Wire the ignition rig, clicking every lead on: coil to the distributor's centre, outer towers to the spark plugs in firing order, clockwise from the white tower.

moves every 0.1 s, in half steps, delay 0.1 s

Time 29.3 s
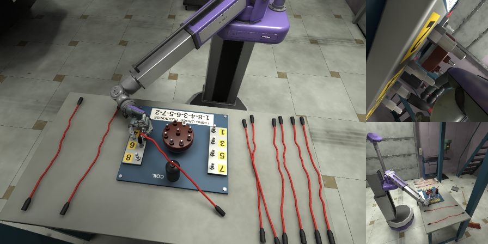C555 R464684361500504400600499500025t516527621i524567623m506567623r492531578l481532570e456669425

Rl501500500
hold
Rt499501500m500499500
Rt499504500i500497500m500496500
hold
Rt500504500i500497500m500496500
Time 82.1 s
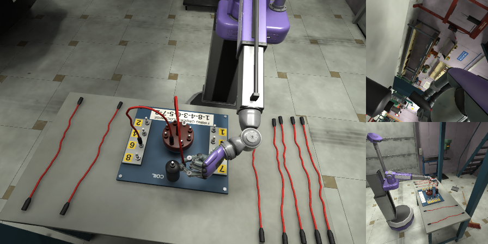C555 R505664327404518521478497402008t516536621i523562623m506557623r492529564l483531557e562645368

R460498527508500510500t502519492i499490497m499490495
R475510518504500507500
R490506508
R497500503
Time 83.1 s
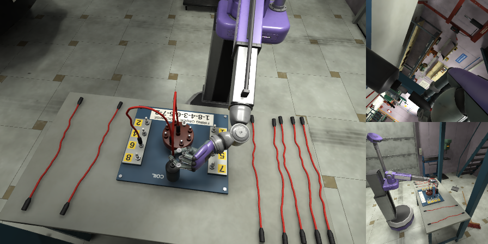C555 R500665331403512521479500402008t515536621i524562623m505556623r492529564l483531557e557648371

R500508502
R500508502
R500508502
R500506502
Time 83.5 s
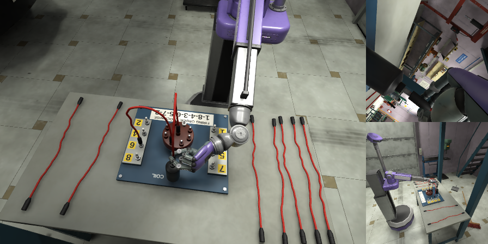C555 R500667331403511521479500402008t515536621i524562623m505556622r492529564l483531557e557650371

hold
hold
R500504502503500497500t503524489i498487496m500488494
R498512500507498496500t505536479i497479493m499481489r500501499l501500502
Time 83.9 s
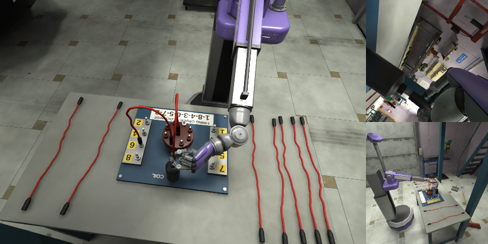C555 R500668331403512521479500402008t515536621i524562623m505556622r492529564l483531557e557650371

R499518498t507542471i496474490m499477486l501500501
R498524500t509546465i495471488m498474483
R498524501t511549460i494468486m497471481
R498528501t513550457i494467485m497470479
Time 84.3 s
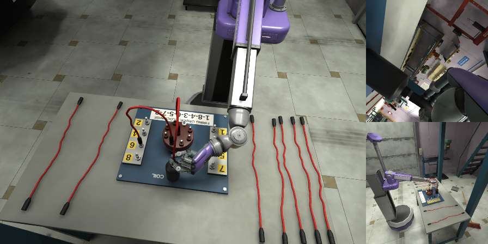C555 R499670330403512521479503402005t513538620i524561623m506556622r492529564l483531557e557651371

R501530504500490498500i494466484m497469478
R502532507501484496500t514551456m497468478
R503534503503496497500
R505534497503514497500
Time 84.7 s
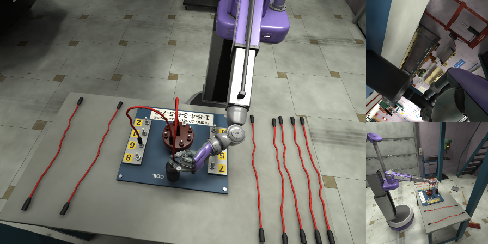C555 R499671331402512515486502401005t510539620i523561623m506557623r492529564l483531557e556653373

R505528495503522497500
R503524495503520497500
R504524499504504499500
R508524502504490499500
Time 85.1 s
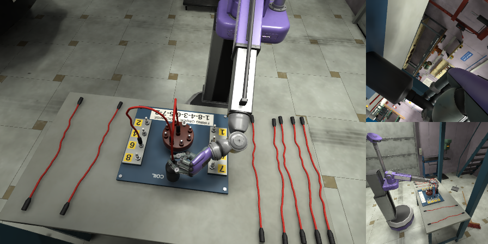C555 R498672330404512527473502404004t508538620i523559622m506556623r492529564l483531557e557654367

R507522504502488499500
hold
hold
hold
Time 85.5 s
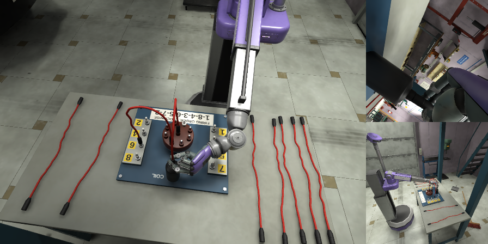C555 R498672330403512521479501402004t508539620i523560622m506556624r492529564l483531557e556655370

R508514502t514542472i496474490m498474484r500500499
R508506502t504517494i499491498m500491496
R506498501t499500500i500501500m500501500r499500500l499500500
R508488502t499500499r499500500l499500500
R518476500t499500499i500501500m500501499r500500499l501500500
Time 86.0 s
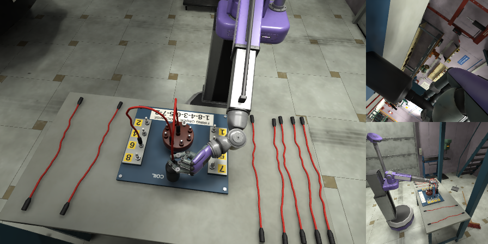C555 R499672330403513521479502402008t508537621i523562623m506558624r492529565l482531557e557653370

R536464497502500499500t500500499r501500500l501500500
R556460499505498495500t500498499i499501500m500502499
R571464505508494492500t502493500i500506500m499507499r500500503l500500502
R580484528517486480500t505490502i500510500m500510500r499501506l500500508
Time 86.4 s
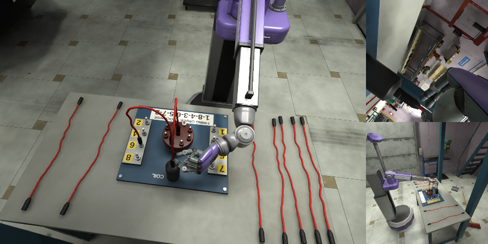C555 R506666329403514521480505402009t508536620i523562623m506559623r493529565l483531557e562647370

R584506552527476467500t506492502l500499508
R587518565532472463500i500504500l500501507
R586522567532470461500t503498501i501500500r500501503l500501503
R584524566531470460500i501498500r500501503l500501502
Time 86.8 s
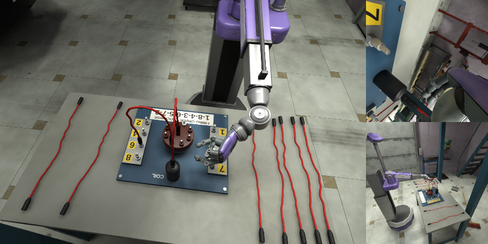C555 R526667340406532509501527404028t513527622i523572623m506569623r492530572l482531564e573633388

R583524566528470462500i500497500r499501503l500501502
R579524565528470462500r499501503l500501502
R577526564528470462500l500501502
R577528564529468460500r500500502l500501502
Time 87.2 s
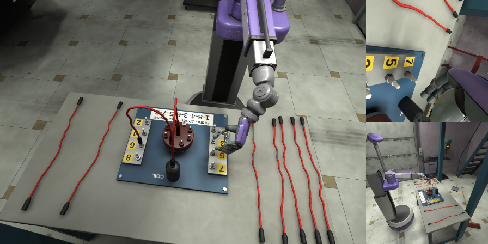C555 R544673353417556498531543415028t515526622i523569623m506569623r491531575l482532566e576626402

R577528564527466459500l500501502
R578530569527466457500r500500501
R577532571528464455500r500500501
R577534571526462453500l500500501
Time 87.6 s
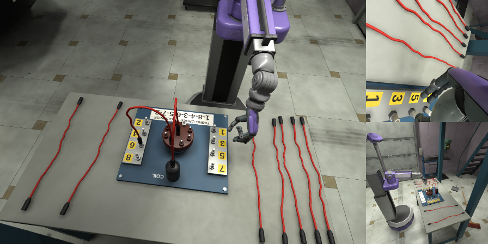C555 R559680365434575493558545433028t515526622i523569623m506569623r491531577l482533568e575623409

R577534571526460453500
R575534572524460452500l500500502
R567534570522462454500
R560530566519466457500
